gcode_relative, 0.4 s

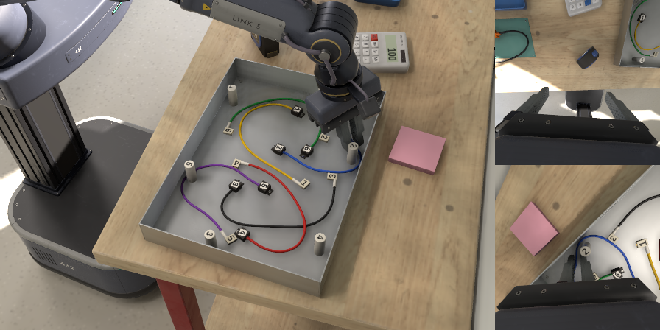R 731 -89 20, 22 3 -98, -59 -80 -15, 11. L 431 124 174, 0 0 -100, 0 -100 0, 110. Camera 871 -722 784, -29 54 -79, 91 41 -5

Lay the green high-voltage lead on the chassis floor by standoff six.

T1 G91 G1 X-5.3 Y4.6 Z3.0 A0.0 B0.0 C0.0 S18.0
